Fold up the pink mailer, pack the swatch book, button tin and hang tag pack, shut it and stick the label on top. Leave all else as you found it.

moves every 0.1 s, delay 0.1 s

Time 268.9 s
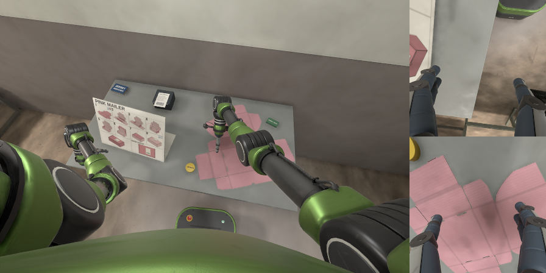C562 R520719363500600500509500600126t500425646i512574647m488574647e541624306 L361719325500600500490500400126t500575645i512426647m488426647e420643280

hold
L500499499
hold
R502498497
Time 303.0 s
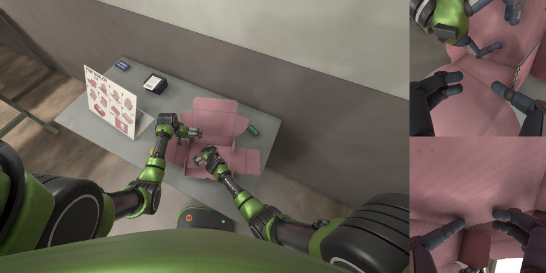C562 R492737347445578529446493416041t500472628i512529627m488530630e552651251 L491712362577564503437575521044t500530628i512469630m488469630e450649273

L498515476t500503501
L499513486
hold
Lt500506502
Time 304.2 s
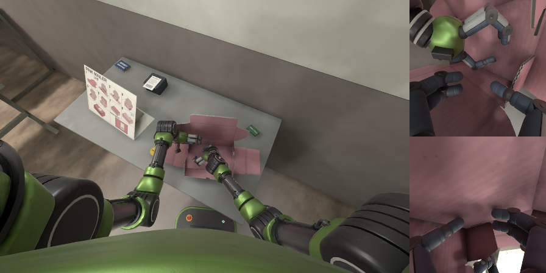C562 R493736346446579529445493417044t500469629i512530630m488530630e552651250 L490715355576565504436574522042t500528628i512469630m488469630e449651265

R532467482496518495500 Lt500514504
R545466474493525493500 Lt500514504
R554465469492530491500 Lt500514504
R559465467491534490500 Lt500514504
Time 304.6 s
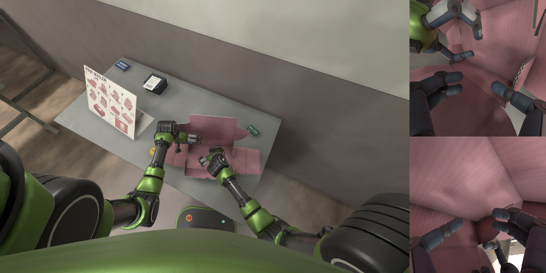C562 R507724339460584536426493433046t500468629i512531631m488531630e560652238 L490714355576565504436573522044t500530629i512469630m488469630e448651265

R560467465491536490500
R561468465490538489500 Lt500514503
R562472464489538489500 Lt500514503
R563476465489539488500 Lt500514503
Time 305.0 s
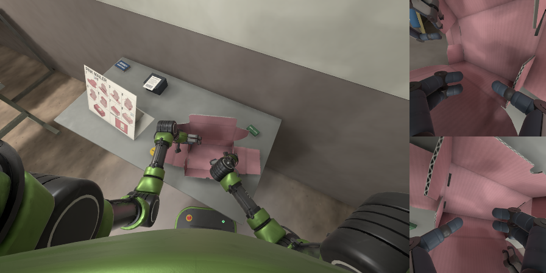C562 R525715330482591538407497465046t500468629i512531631m488531630e564651231 L490714355575565504435573522045t500531630i512469630m488469630e448651265

R561483466489537489500 Lt500514503
R557490470490534489500
R543502482492526492500
R526514496495516494500
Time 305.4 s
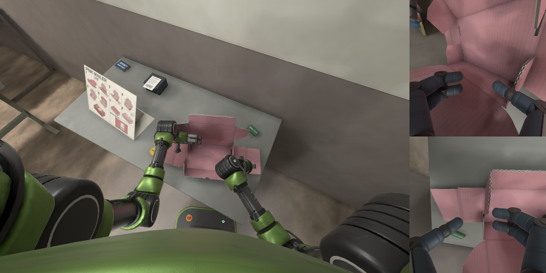C562 R545710319507595530400506504046t500468629i512531631m488531630e565650228 L490714355575566504435573522046t500532630i512469630m488469630e448651265

R512518512496508496500
R504515524495504497500
R501511531493502498500
R501509534490501498500
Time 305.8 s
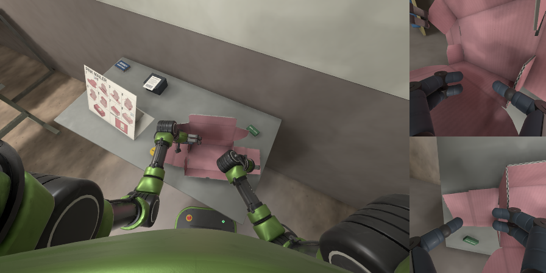C562 R550714322514596524402511514046t500468629i512531631m488531630e561651233 L490714355575566504435573522046t500532630i512469630m488469630e448651265

R501510534487500498500
R501513533484500497500i500501500
R501515530485501496500
R501516525487501496500i500502501
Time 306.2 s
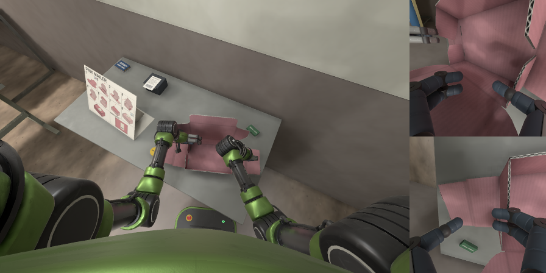C562 R550718333516598509402515512045t500468629i512530630m488531630e555652248 L490714355575566504435573522046t500532630i512469630m488469630e448651265

R501517518490501496500
R501517511494500497500
R500514505i500502502
hold
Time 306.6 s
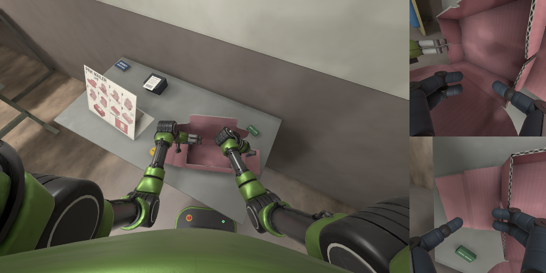C562 R551722339520598499403520512045t500468629i512530629m488530630e550649262 L490714355575566504435573522046t500532630i512469630m488469630e448651264

hold
Rm500503502
R501508498499500498500i500503503m500504503
Ri500504503m500505503
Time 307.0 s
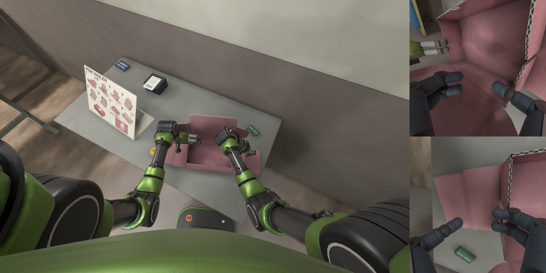C562 R551723339519598499402519511044t500468629i512530629m488528629e550649264 L490714355575565504435573522046t500532630i512469630m488469630e448651265

Rm500505504 Lt500513502
Ri500504503m500506504 L500509497
R500507498502499497500m500507504 L502508497
R500507498504499497500i500503503m500507504 L504503497
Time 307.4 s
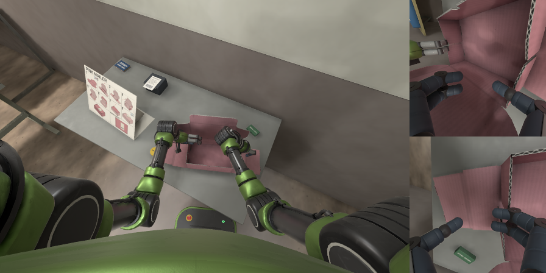C562 R551723339518598498402518512045t500468629i512531630m488528629e550649264 L490714355576565504435573522046t500532629i512469630m488469630e449651265

R500507498508500496500m500507504 L504492497498500497500
R500507498510500496500m500507504 L499483497498500498500
R500507498512500495500 L481482497498499502500t500506501
R500507498512500495500 L461486498498499506500t500496499
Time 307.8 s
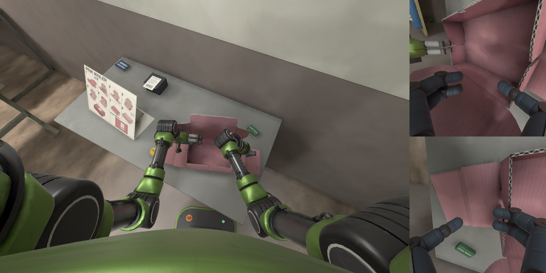C562 R551722339519598507402518513046t500468629i512531631m488531631e551650259 L491711354576565503436574521055t500541632i512469630m488469630e449651264

L443495498497499510500t500492498
L434501498496498512500t500492498
Rm500502501 L429503498496498514500
Ri500502502m500501501 L427504497496498514500t500497499
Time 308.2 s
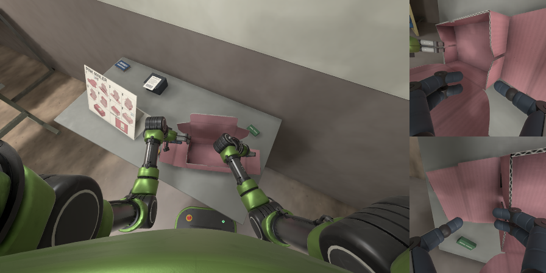C562 R550722339520597516403518514048t500468629i512531631m488534632e552651255 L472709353568573502428567517048t500534630i512469630m488469630e448651263

L427504497497499515500
Rm500500501 L430504497497499514500
L440503498497499513500
Rm500499500 L453502498498499510500
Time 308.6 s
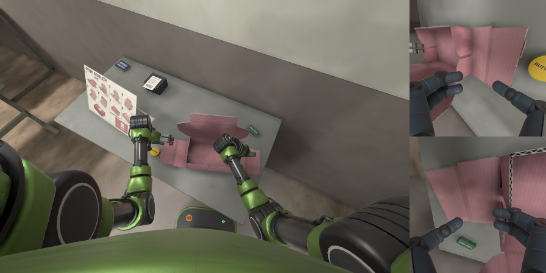C562 R550722339520597516403518514047t500468629i512531631m488533632e553651255 L448711352557582501418556514046t500532629i512469630m488469630e446651264

Ri500501502 L471502499498499507500
L486501499499500504500
R502507497
hold
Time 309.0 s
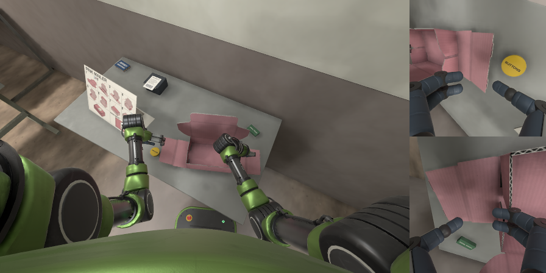C562 R551722339520597516403518515046t500468629i512531631m488531631e553651255 L438711351551586499414550512046t500532629i512469630m488469630e445651266

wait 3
Ri500502502
hold
L502500499
Rm500502501
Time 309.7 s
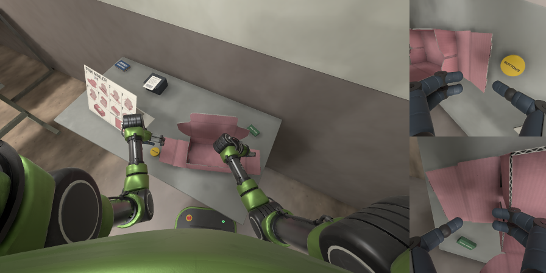C562 R551722339520597516403518515046t500468629i512531631m488531631e552651255 L438711352550587499414550512046t500532629i512469630m488469630e444651266

hold
hold
L502516498499500494500
L505532497497500489500
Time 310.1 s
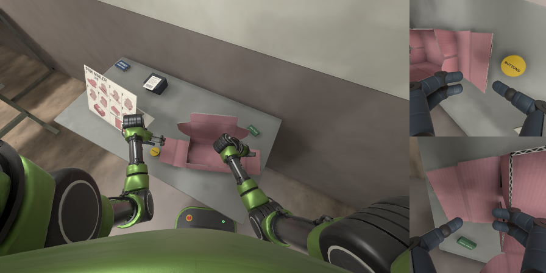C562 R551722339520597516403518515046t500468629i512531631m488531630e552651255 L439712351550586499414550512046t500532629i512469630m488469630e445651266

L509542497497500485500
L514542498497500486500
L521533497499500490500
L527520496
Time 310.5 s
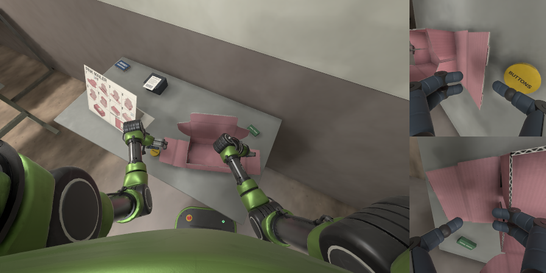C562 R551722339520597516403518515046t500468629i512530631m488531630e553651255 L442724351563577496423563510046t500532629i512469630m488469630e443650269

L529503495500500498500
Ri500503501 L528487495
L528468496
L528454497
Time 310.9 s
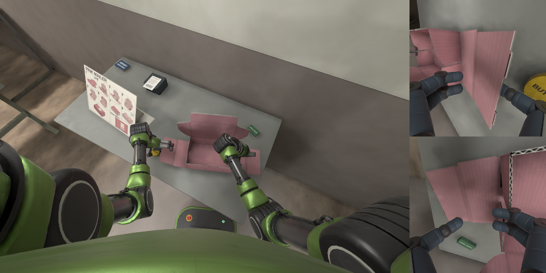C562 R550722339520597516403518515046t500468629i512531631m488531630e552651255 L451725349565576496425565510046t500532629i512469630m488469630e444650268

Ri500502502m500503502 L533451496
L537455495
L537464495
L531473496
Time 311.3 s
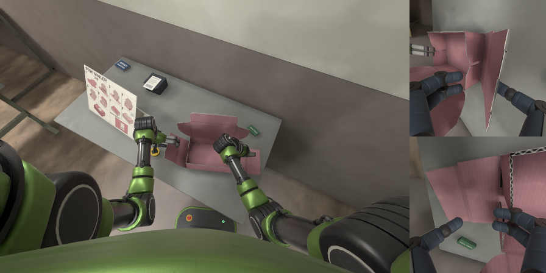C562 R551722339521597516403518515046t500468629i512532631m488530630e552651255 L462710348565576496425565510046t500532629i512469630m488469630e446651263

R502507497500500498500i500500502 L507487499500500501500
Rm500504503 L480500502500500503500
Ri500499501 L454512508501500505500
L439520514501500507500
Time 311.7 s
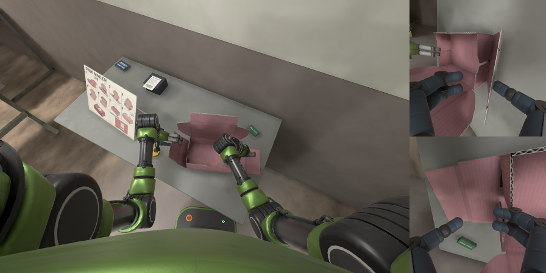C562 R550722339520597516403518515047t500468629i512532631m488530630e552651255 L462706348563577496423563511046t500532629i512469630m488469630e447651262

L433526519502500508500
Ri500499501 L434529523502500509500
Rm500504503 L442527522502500509500
L454522518502500508500
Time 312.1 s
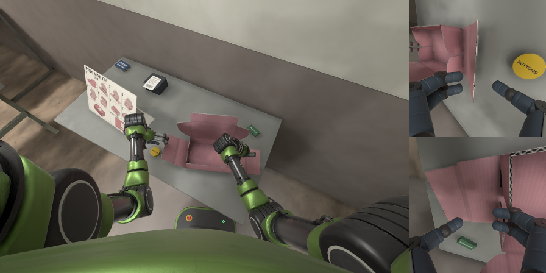C562 R551722339520597517403518515046t500468629i512531631m488531630e553651255 L441715355557582497419557512046t500532629i512469630m488469630e444650269

L471514511
L486507505
hold
Ri500500501
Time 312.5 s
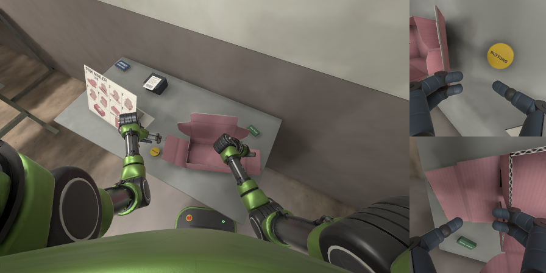C562 R551722339520597517403518515046t500468629i512531631m488531630e553651254 L431720358553585498416553512046t500532629i512469630m488469630e441648275

Ri500500501
Ri500499500
R502507497500500497500i500499500m500505504 L504507499
R502507497501500497500i500501500 L509521499
R502508497i500501500 L520524496500500498500
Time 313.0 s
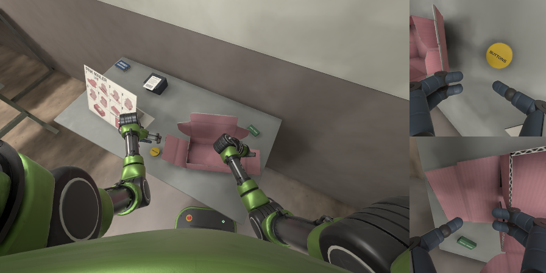C562 R551722339520596517403518515045t500468629i512530631m488531630e553651255 L431720359552585499416552512046t500532629i512469630m488469630e441648275

R502508497i500501501 L534515494500500497500
L544499491
L549484488
L548472487500500502500
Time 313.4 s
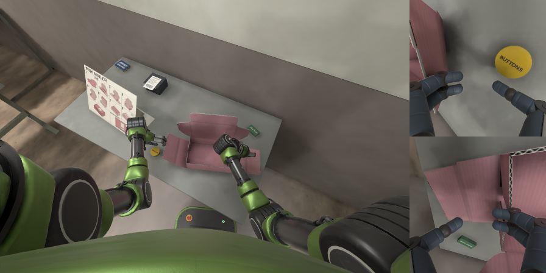C562 R551722339520596518403518516046t500468629i512530630m488531631e553651254 L440726357554584499417554512046t500532629i512469630m488469630e443649274

L547467486500499504500
Ri500501502m500504503 L546467486501499507500
L546471486501499509500
L546479486501500509500
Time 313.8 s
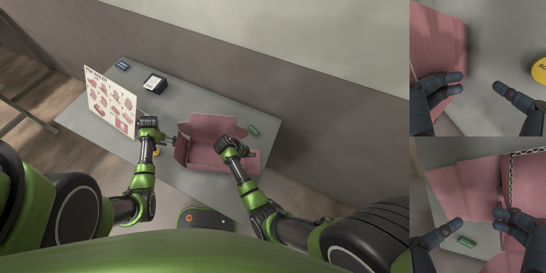C562 R551722339520596518403517516046t500468629i512531630m488531631e553651254 L455716353551586499414550512046t500532629i512469630m488469630e447651266

L546488486501500507500
Rm500504502 L544499487500500503500
L540510490500500499500
L534520493
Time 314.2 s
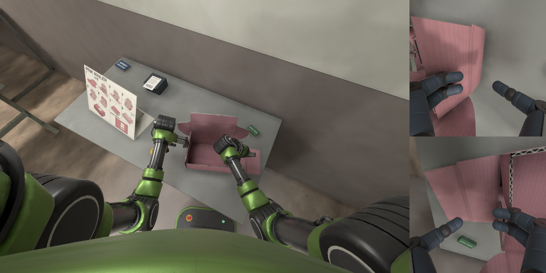C562 R550722339520596518403517516046t500468629i512531631m488531631e553651254 L470711349543590501410542512046t500532629i512469630m488469630e449651261

L529528495500500501500i500499501
L523533497501500508500
L517536497502499517500
L512535498503499524500
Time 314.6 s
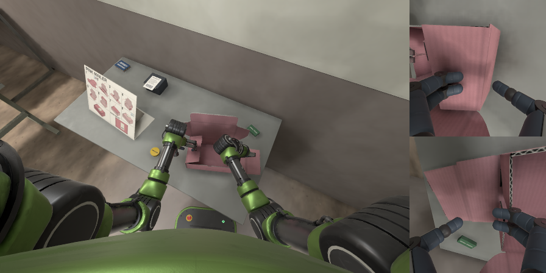C562 R551722339520596518403517516046t500468629i512531631m488531631e553651254 L480719347542591501410541512046t500532629i512470630m488469630e450651262

L508531498503499527500
L505523499503499523500i500499502
L502513500
Li500500501
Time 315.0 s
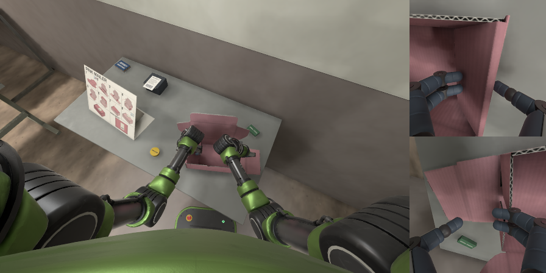C562 R550722339520596518403517516046t500468629i512530630m488532631e552651254 L482729347517599503402516511047t500532629i512468631m488469630e454650267

Rm500503502 Li500501501
L499501500500500501500
Li500502500
Rm500502502
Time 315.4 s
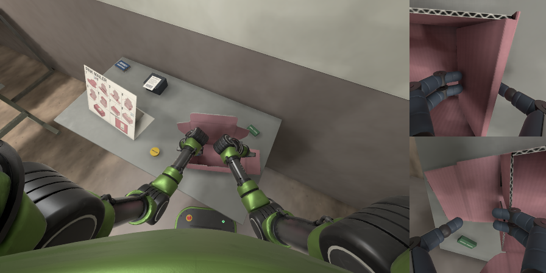C562 R550722339520596518403517516046t500468629i512530630m488532631e553651254 L483730347511599505401511511047t500532629i512467632m488469630e456650268

Ri500502502 L500501500500500501500t500496500i500500501m500504500
R501505497496499497500 L499504500499500503500t500495500i500500501m500505500
R501503498492499498500 L497507500499500506500t500495500i500499500m500500501
R501501498489499498500 L496509500499500506500t500498499i500502499m500501500
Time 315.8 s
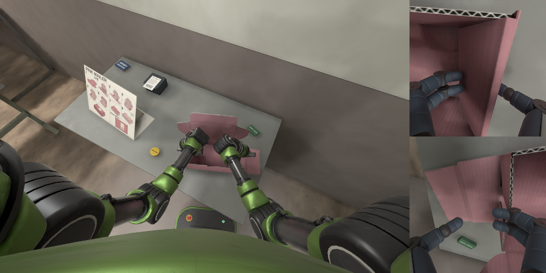C562 R550722339520597516403518515046t500468629i512531631m488531631e552651254 L482731347509600504401509511043t500529629i512467632m488471630e456650269

R501499498489499498500 L497510500500500505500t500498499i500503499m500502499
R501499498492500498500 L497509500t500497499i500504498m500505499
L496508499m500504499
L496507499t500497500i500503499
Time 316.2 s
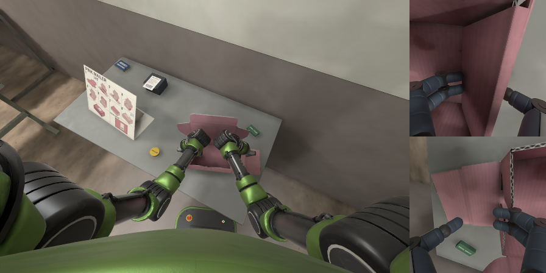C562 R550722338520598506403519512047t500468629i512532632m488532632e551650258 L481734346504600503401504511038t500526628i512470631m488472630e457649270

Ri500499499m500501500 L497506499m500503500
Rm500500499 Lt500498500i500502500
Lt500498499i500502499m500503500
Rm500500499 Lt500497499i500503499m500504500
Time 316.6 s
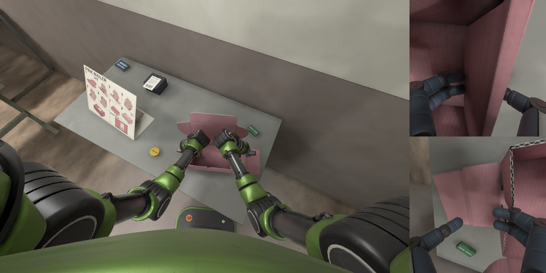C562 R551722338521598505403520512047t500468629i512531631m488532631e551650259 L480736346504600504401503511033t500523628i512473630m488474629e457649271

L500501499t500497499m500504500
Rm500499500 Lt500497499i500503500m500504500
Lt500496499i500503500m500505499
R500499499500500500500m500500501 L500499499t500496499i500504500m500505499
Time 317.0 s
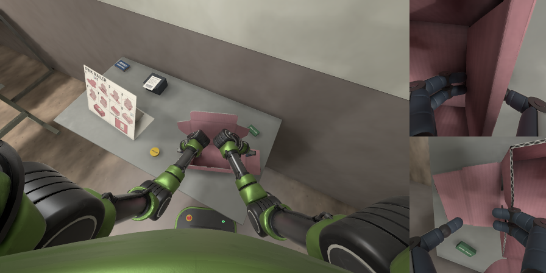C562 R550722338521598505403520512046t500468629i512531631m488531630e551650259 L480736346504600504401503511028t500521627i512475629m488476630e457649271

Lt500495499m500505499
R500500499 Lt500495498i500504499m500505499
Lt500494498i500504499m500505499
Lt500494498i500504499m500506499
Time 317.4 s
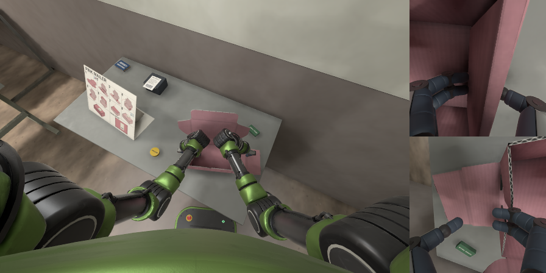C562 R551721338520598505403520512046t500468629i512531631m488531631e551650259 L480736346504600503401503511022t500518627i512479629m488480630e457649271

Lt500493498i500504499m500506498
R501502498 L499500500t500493498i500505499m500506498
R502504497500499498500 L498501500t500493497m500507497
L498501500500500498500t500492496i500506498m500508497
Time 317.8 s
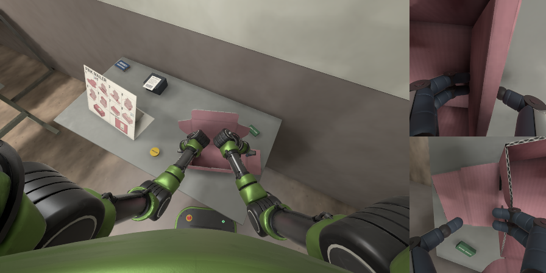C562 R551721338520598505403520512046t500468629i512531631m488531631e551650259 L480736346504600503401504511017t500516627i512481629m488482630e457649271

L498501499499500496500t500492496i500506498m500509497
R501504496500500499500 L497500499499500490500t500492496i500506498
L496500500498500485500t500491496i500506498m500509496
L496499500498500481500i500507497m500509496
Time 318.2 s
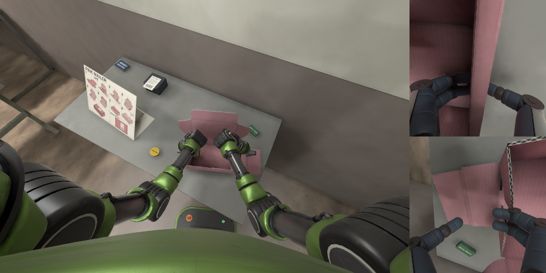C562 R551721338521598505403520512046t500468629i512531630m488530630e551650259 L479737346511599502401510511011t500512626i512484629m488484629e456649270

L496499500498501480500t500492497i500507498m500510496
R501504497m500502501 L497498500498501481500t500493497i500508497m500510496
L498498500499501483500t500493498i500508498m500510496
L498498500499500488500i500509496m500511494
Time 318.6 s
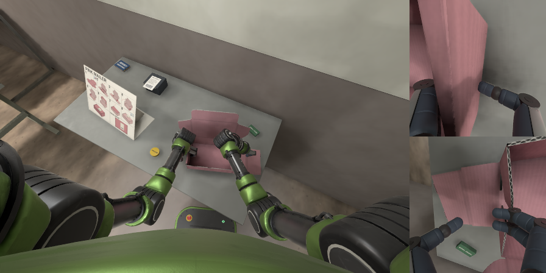C562 R551721338520598505403520512046t500468629i512531630m488531631e551650259 L479737346532595500406532511004t500508625i512486629m488487630e452650267

L498498500500500492500t500492497i500510495m500512493
L499498500i500511494m500513492
L499499500500500497500m500514492
L500502500499500492500
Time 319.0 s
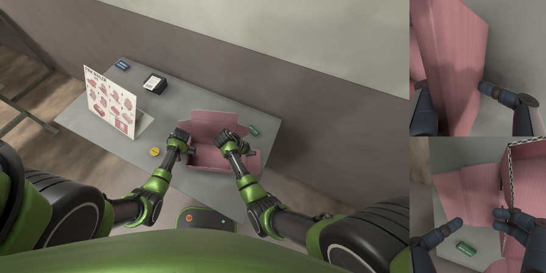C562 R551722338520598505403519512046t500468629i512531630m488531630e551650259 L479736346540592499409540512004t500508626i512486630m488487631e451651266

L499506501498500487500
L499508502499500488500
L499510501
L500512500t500489495m500512493
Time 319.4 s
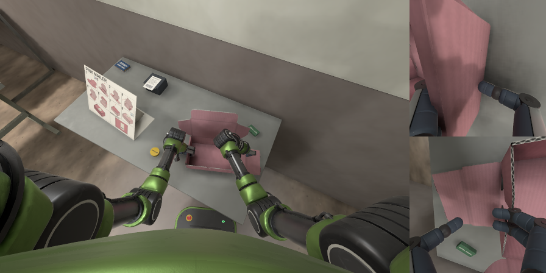C562 R551722339520598505403519512046t500468629i512531630m488531631e550650260 L478737348548588499413547511005t500509625i512486630m488487631e450651267

L500514500
hold
hold
hold
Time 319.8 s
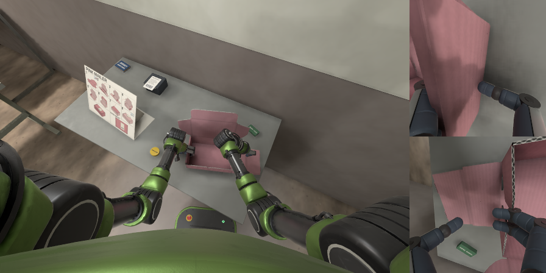C562 R551722340520598505403519513046t500468629i512531630m488531631e550650261 L478737348546589499412546511005t500508624i512486630m488487631e450650268

hold
L500513500
Lt500491496i500510495
Rm500500501 Lt500495498i500505498m500506497
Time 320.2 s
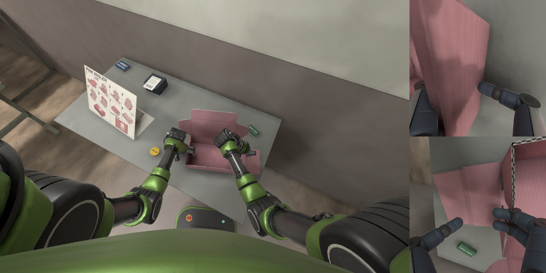C562 R551722340520598505403519513046t500468629i512531630m488531631e550650261 L478737348546589499412546511005t500508624i512486630m488487631e450650268

L501514500499501493500t500501500i500499500m500500501
L502514500t500502500i500499500m500499500
L501514500498501494500t500502501i500499500m500499500
hold
